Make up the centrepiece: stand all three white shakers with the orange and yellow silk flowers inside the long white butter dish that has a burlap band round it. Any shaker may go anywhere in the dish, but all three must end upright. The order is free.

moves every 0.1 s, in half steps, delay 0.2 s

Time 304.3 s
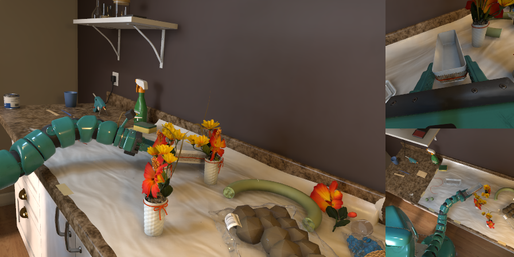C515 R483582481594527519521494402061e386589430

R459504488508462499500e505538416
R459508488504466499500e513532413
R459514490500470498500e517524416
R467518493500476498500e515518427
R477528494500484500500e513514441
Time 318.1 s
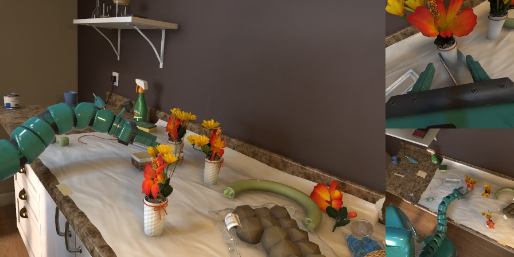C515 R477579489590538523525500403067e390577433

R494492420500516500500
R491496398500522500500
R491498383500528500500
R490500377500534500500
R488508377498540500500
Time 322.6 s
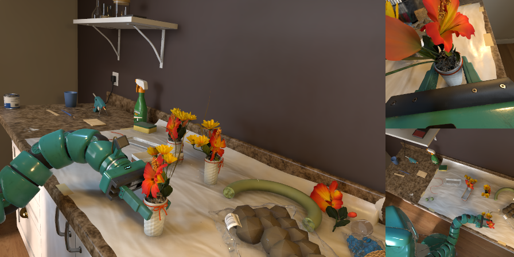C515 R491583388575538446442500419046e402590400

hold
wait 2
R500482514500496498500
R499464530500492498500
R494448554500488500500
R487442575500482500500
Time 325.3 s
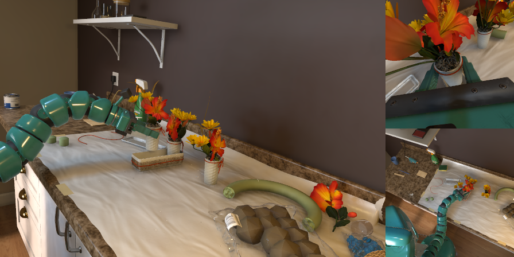C515 R477568482590537524526500403046e389577433

hold
hold
hold
R498498498
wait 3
R500512500
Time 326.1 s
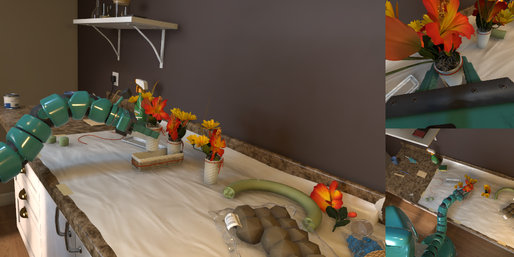C515 R477568481590538524526500403046e390577433

R504526503
R505536505
R507536507
R511534510
R512530512
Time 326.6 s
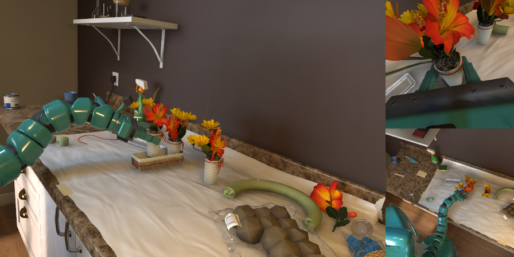C515 R479576482590538523525500403046e389581432

R512524512
R511518510
R507510507
R503506505
R500504502
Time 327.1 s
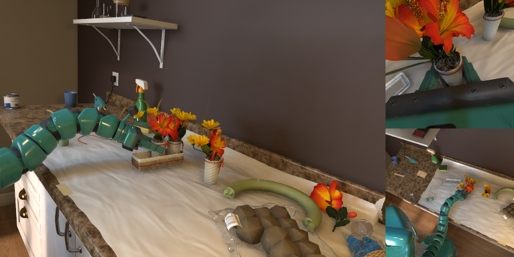C515 R483582485590537524526500403046e391582433

hold
hold
R498500500500500500521
hold
hold
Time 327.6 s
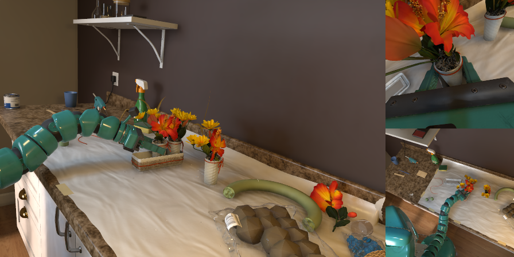C515 R483582485590537524526500403046e391583433

hold
R494498497
R482498495
R469496491
R453490489e468514497
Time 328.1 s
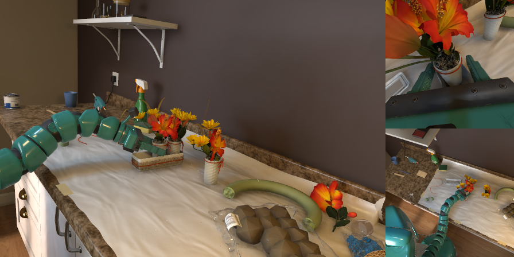C515 R481583485590537524526500403067e390583433

R444486485e460516496
R444488485
R452486485
R463488490
R475492494
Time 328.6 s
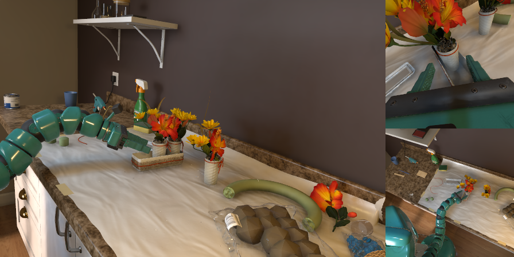C515 R468580481590537524526500403067e381587431

R486498496
hold
hold
hold
R495496481500500500521
R494494459500502498500
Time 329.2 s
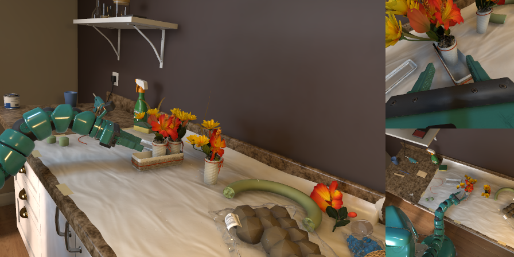C515 R465579480590537524526500403067e379588430

R504492432501502496500
R519490416501504494500
R545494414501506494500
R570496428501506494500e541508456
R591498449501506492500e551500473
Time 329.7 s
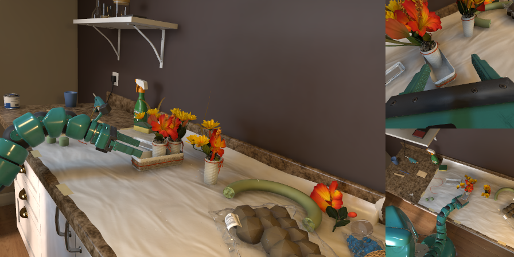C515 R469578463591534522523500403088e383592418

R600498471501506490500e557494484
R601500485503504492500e561486495
R600506495503504494500
R589500501501504492500
R574500505501502494500
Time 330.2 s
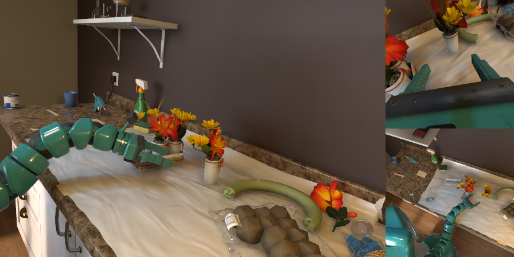C515 R496579456594529517518500402088e398589415

R551498508
R533498507
R516498504500500498500
R504498503
hold
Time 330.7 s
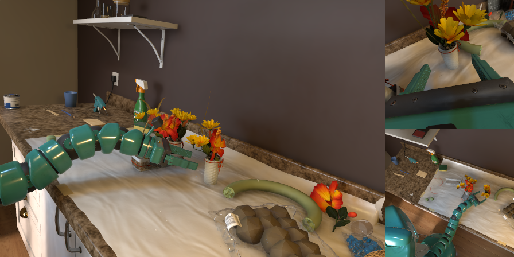C515 R509580456595526516516499401088e406585417

hold
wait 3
R498496502
hold
hold
hold
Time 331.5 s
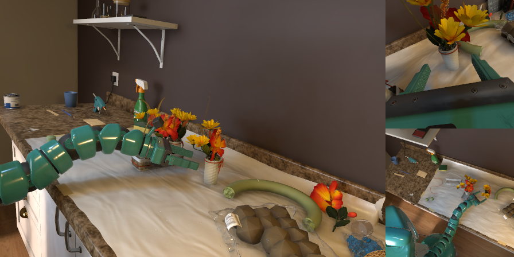C515 R509579457595526516517500401088e406585417

R518502503500500500493
R541508508
R559512511502498500500
R563516510
R554512506
R536510505500498502460
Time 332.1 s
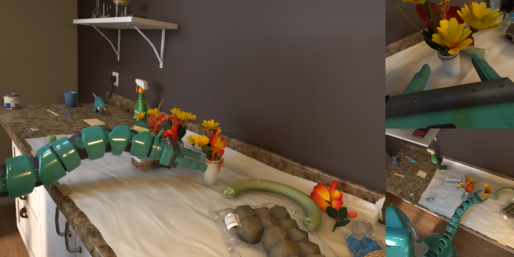C515 R519581459595526516517500401083e413578420

R516502504500500502460
R504500503500500500475
hold
hold
hold
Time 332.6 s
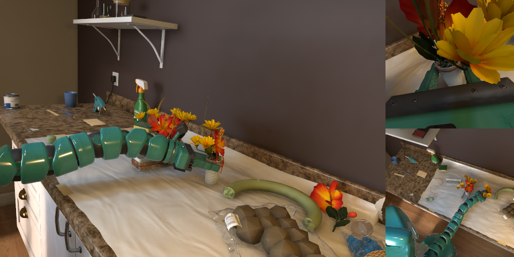C515 R526583460595526517517500401046e417574421

hold
hold
R498502498
R498504498
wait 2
R498486498
R493466493497498504500
R478436483500492502500
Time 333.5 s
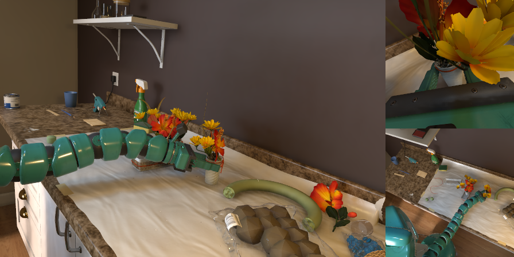C515 R526583460595525517517500402046e417574421

R461424474500488500500
R442430469500484498500
R423444472500482498500
R410462482500478498500e481520414
R400472495500476500500e485510401
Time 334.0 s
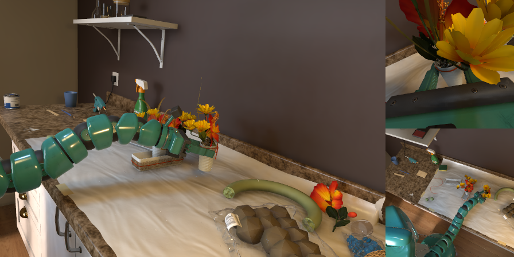C515 R516568454593528526527500404046e413578411

R385476513498472498500e482502394
R374488528498470500500e477498410
R387494538500472500500e481492436
R398504545500474502500e480496457
R404506558500476500500e480502487
